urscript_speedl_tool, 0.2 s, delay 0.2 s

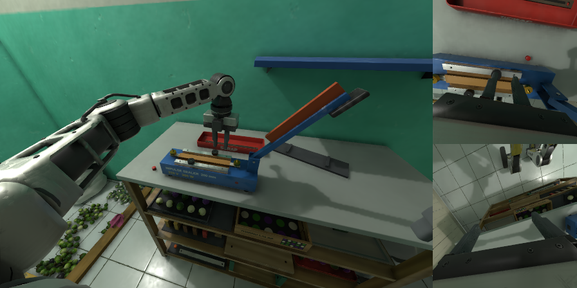R 338 205 74, 0 100 0, -93 0 38, 110. L 16 301 446, 0 100 0, 94 0 -34, 30. Base. Camera 426, 0 56 83, 100 0 0

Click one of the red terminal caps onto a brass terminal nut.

speedl(in_tool([0.000, 0.000, 0.000, 0.00, 0.00, 0.00]), a=5) # right
rq_move(0) # right
speedl(in_tool([0.055, 0.123, 0.153, -0.01, -0.01, -0.22]), a=5) # left
rq_move(186) # left
set_base([0.000, 0.000, 0.00])
